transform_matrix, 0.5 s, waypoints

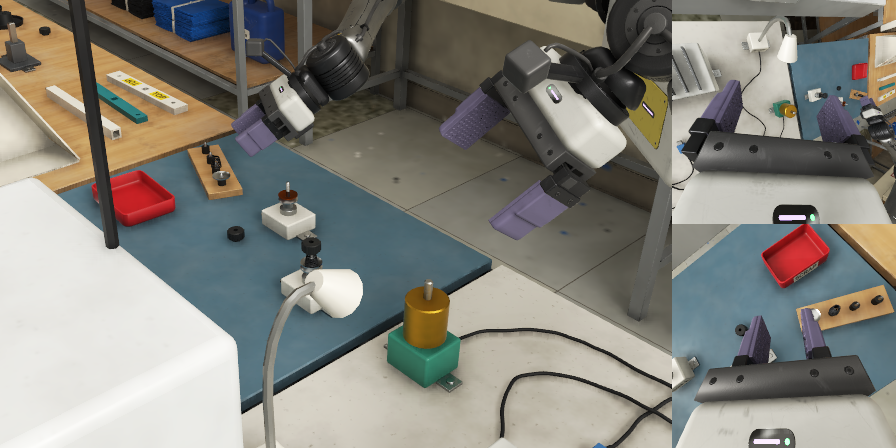R 606 -166 916, 81 13 -57, 17 -99 1, 40. L 377 408 1152, 68 -7 -73, 27 -90 34, 94. Base. Camera 540 1034 1490, -5 -85 -52, -100 5 1
right matrix: 0.566 0.168 0.807 0.606 0.101 -0.986 0.134 -0.166 0.819 0.005 -0.574 0.916; gripper: 0.040
left matrix: 0.682 0.269 0.680 0.377 0.428 -0.901 -0.074 0.408 0.593 0.342 -0.729 1.152; gripper: 0.094
base: 0.000 0.000 0.000

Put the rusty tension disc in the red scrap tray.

right matrix: 0.541 0.327 0.775 0.546 0.191 -0.945 0.265 -0.088 0.819 0.004 -0.574 0.909
